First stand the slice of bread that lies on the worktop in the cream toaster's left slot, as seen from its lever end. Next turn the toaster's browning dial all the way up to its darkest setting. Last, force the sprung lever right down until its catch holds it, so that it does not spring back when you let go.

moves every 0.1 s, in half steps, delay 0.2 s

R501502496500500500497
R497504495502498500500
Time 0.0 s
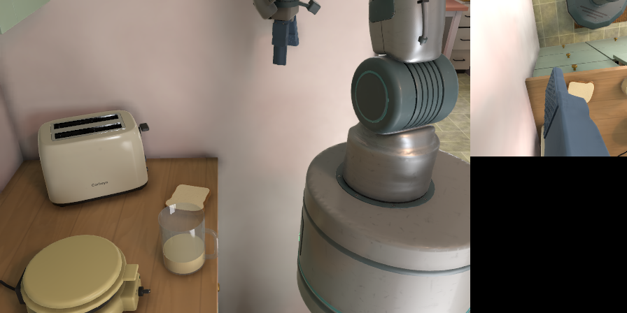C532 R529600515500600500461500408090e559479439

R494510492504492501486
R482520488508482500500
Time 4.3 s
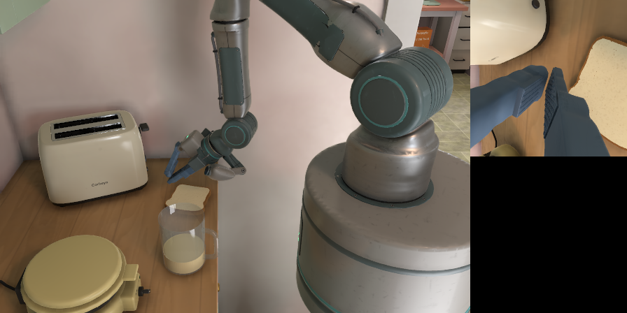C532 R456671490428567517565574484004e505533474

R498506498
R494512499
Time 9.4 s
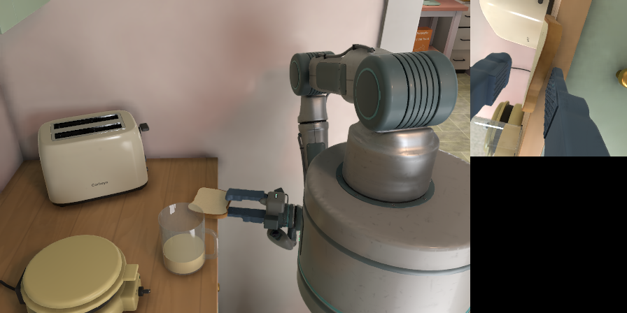C532 R492691482401500514500600500041e550604505

R498492498
R500494498
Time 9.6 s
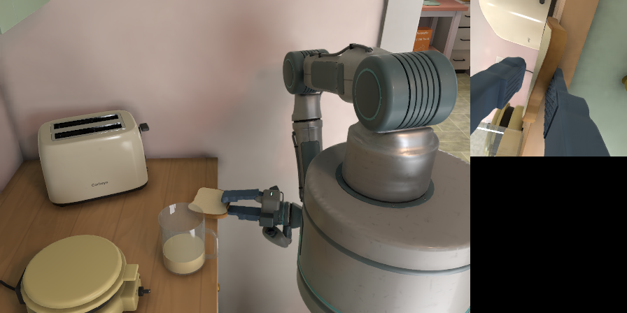C532 R490690482401500514500600500015e547602505

hold
hold
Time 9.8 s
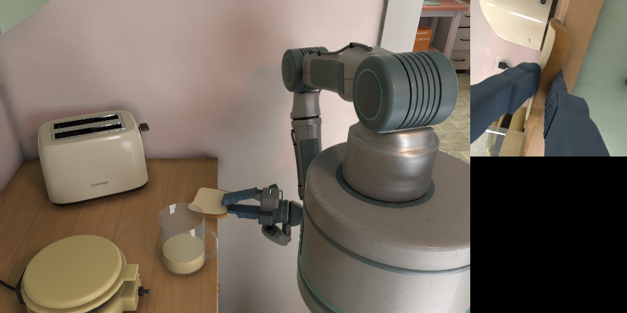C532 R490689483401500513500600500011e547601505

hold
R500486498
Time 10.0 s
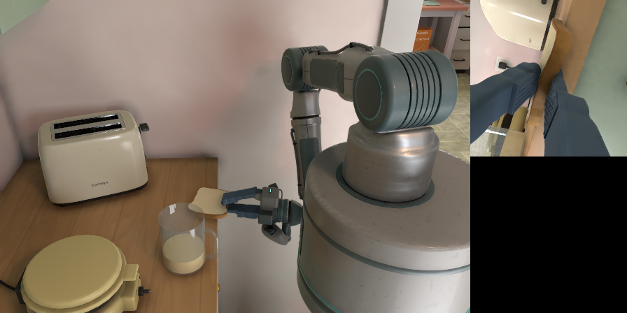C532 R490689483401500513500600500011e547600505

R500468498498500498500
R498438500492504492500
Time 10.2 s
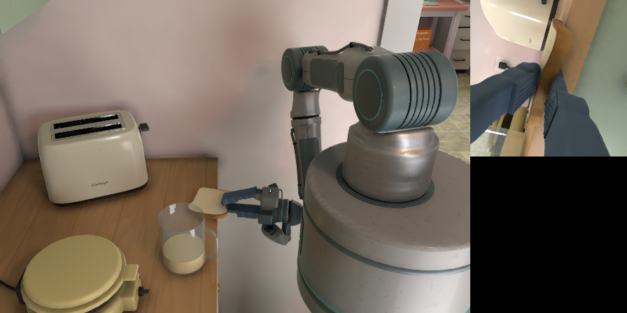C532 R490688483401500513500600500011e547600505

R496416501485506486500
R491398504479508483500
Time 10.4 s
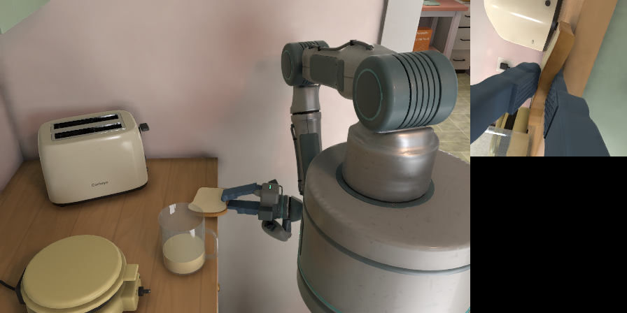C532 R489684483401502514502600499011e546597506

R485394505476508480500
R476394507474510478500
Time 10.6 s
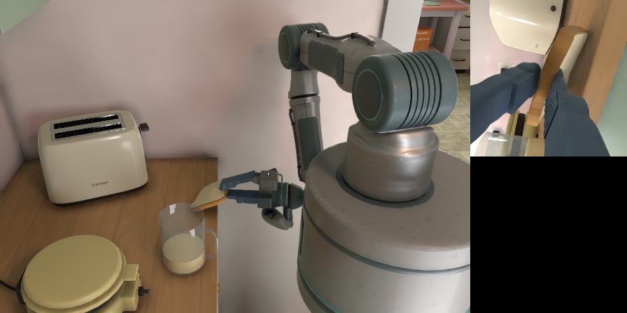C532 R489675483402509516507599492011e544587507

R467398509473510475500
R458402511473510475500
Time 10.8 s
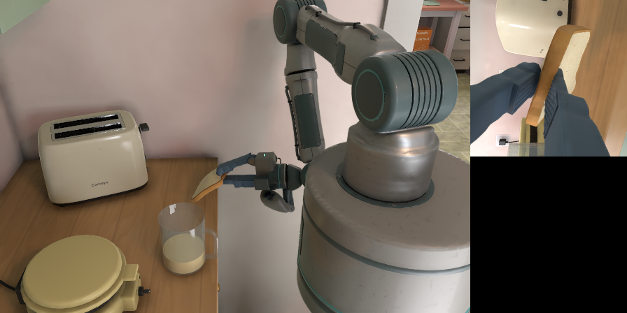C532 R487664485403518518515597483011e541571506

R452406514472510477500
R445410516472510477500
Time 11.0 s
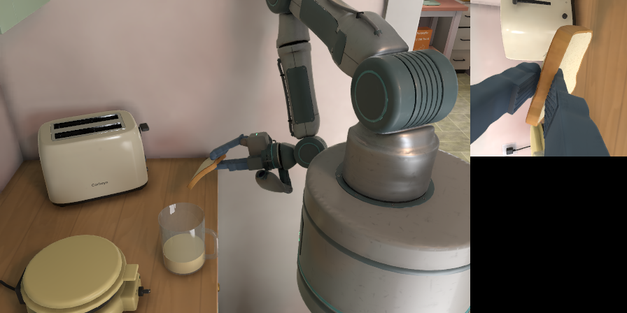C532 R483654486406528520523594473011e535552502

R439416517473510475500
R432422517473510475500
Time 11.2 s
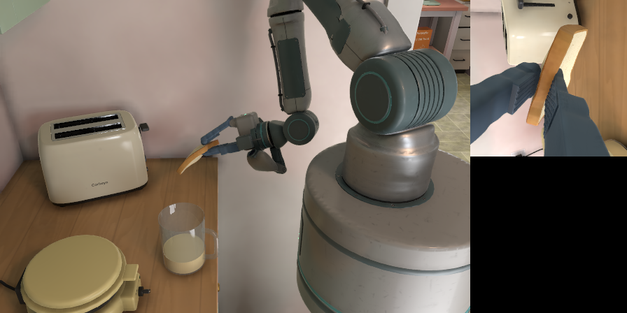C532 R478645488409538520529588463011e530532492

R426426518471510475500
R422432517471510475500
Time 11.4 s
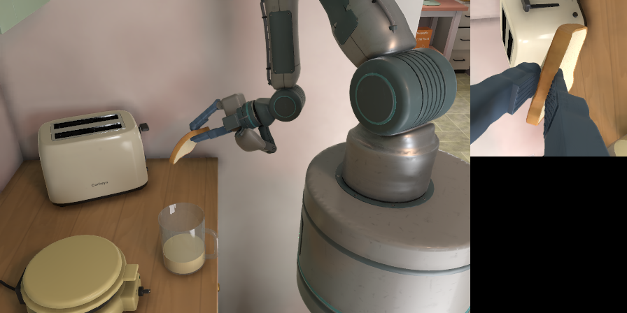C532 R472637490414548518535581454011e528515479

R420438517471510473500
R423450513473510475500
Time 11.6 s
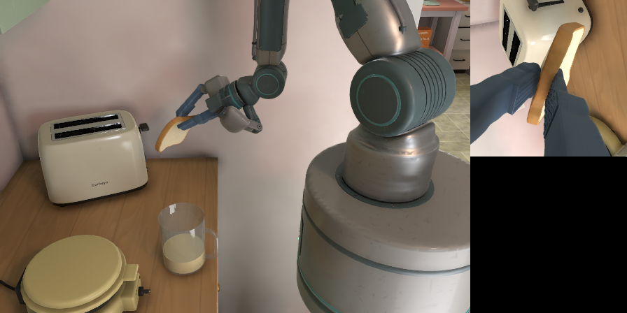C532 R464629492419556516540573445011e529502466

R425458514475510476500
R432470509476510478500
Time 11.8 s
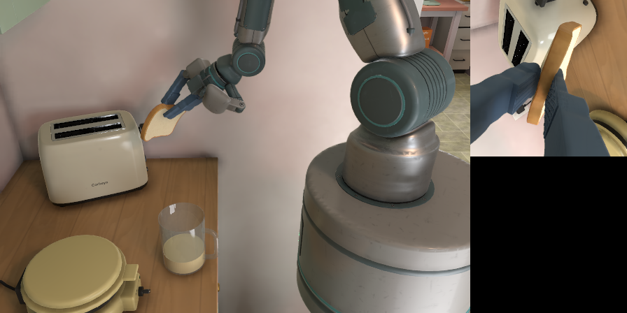C532 R456623494425565513544563436011e531494455

R437474508480508481500
R439480505480508481500
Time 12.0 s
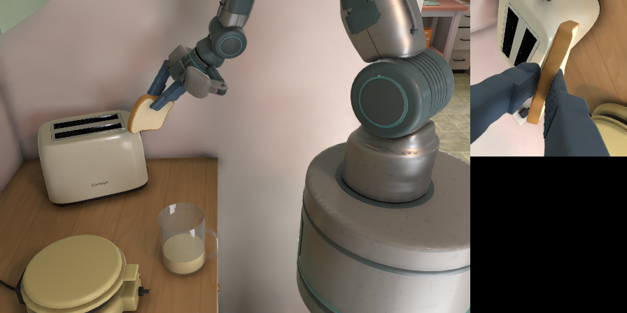C532 R448618495431572509547554430011e531491450

R437482506480508481500
R435486506480510481500
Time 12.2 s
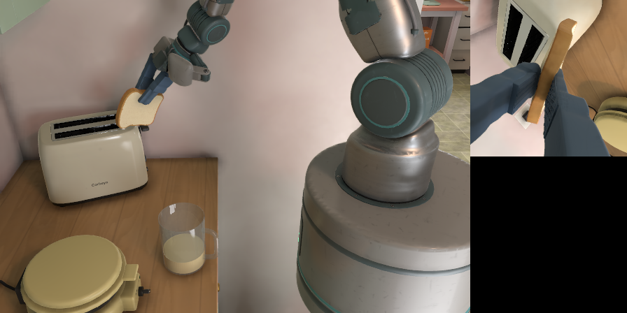C532 R441616497436576506548546425011e529491448

R432490503478510481500
R424494501474510478500
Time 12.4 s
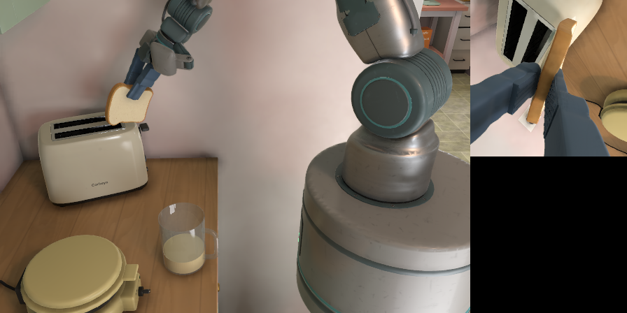C532 R434613498441581502548538421011e526493448

R418498502473510473500
R418504502473510473500
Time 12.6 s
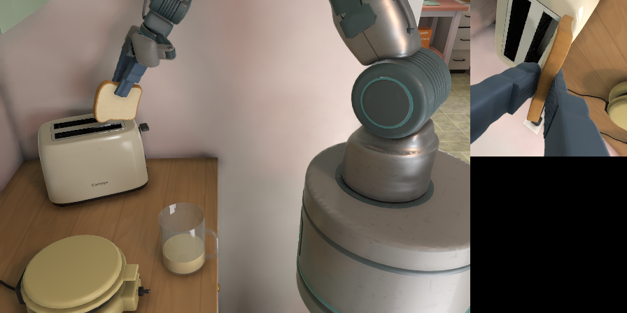C532 R427612499446584498548528417011e522495449

R425506497477510476500
R446508494481510483500
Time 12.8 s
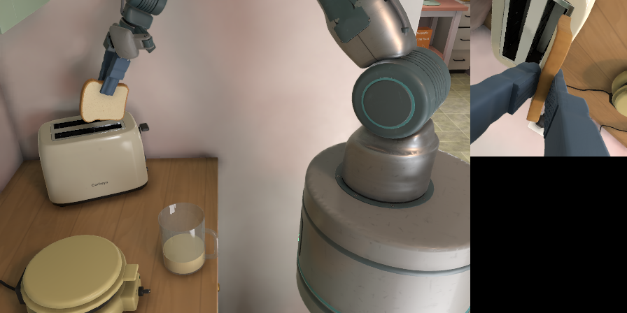C532 R418612499454589491547516413011e516501451

R467504492488506491500
R487502495495504497500
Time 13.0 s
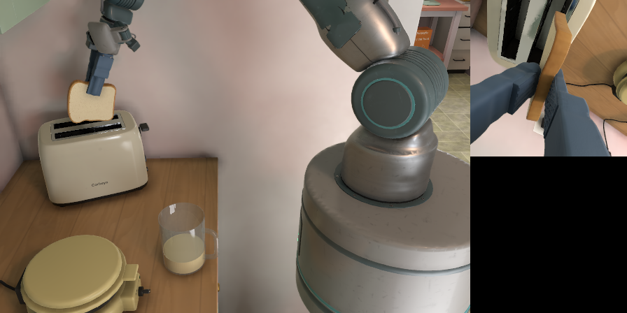C532 R410613499461591485545505411011e508509454

hold
hold
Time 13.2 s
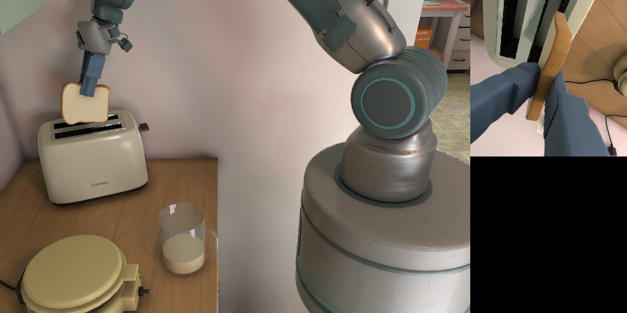C532 R407613499464591482544500410011e505513455

hold
hold
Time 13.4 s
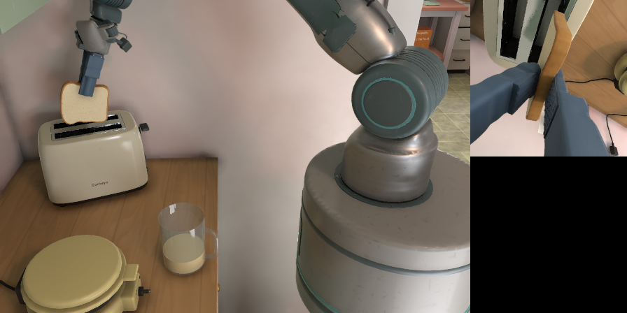C532 R407613499464592482543500410011e504514456

hold
hold
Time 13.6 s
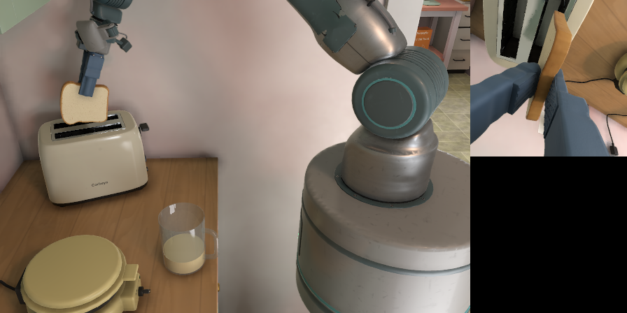C532 R407613499464591482543500410011e504514456

R503500495
hold
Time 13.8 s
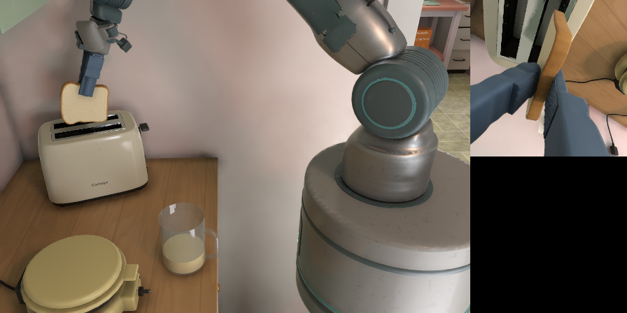C532 R407613499464591482543500410011e504514456

R501506496
R500514500
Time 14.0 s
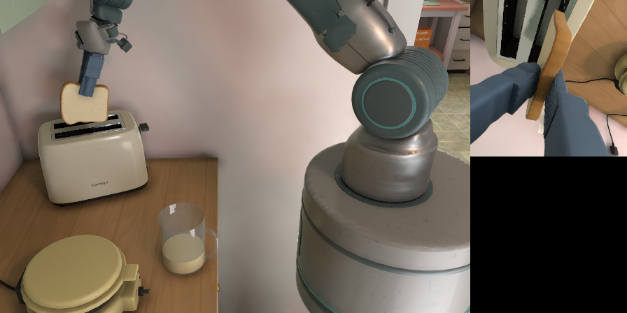C532 R407613499463591482543500410011e504514456

R500528502
R502540502
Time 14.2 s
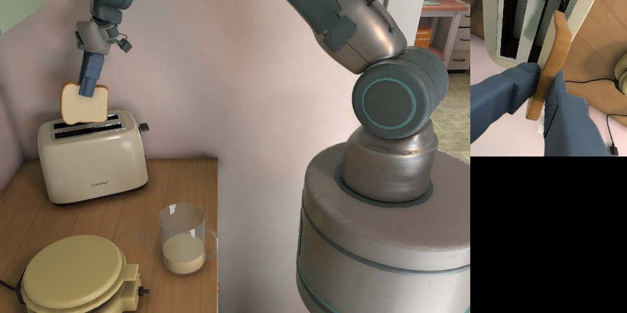C532 R407614499463591482543500410011e504514456

R502548500
R504550499502500498500
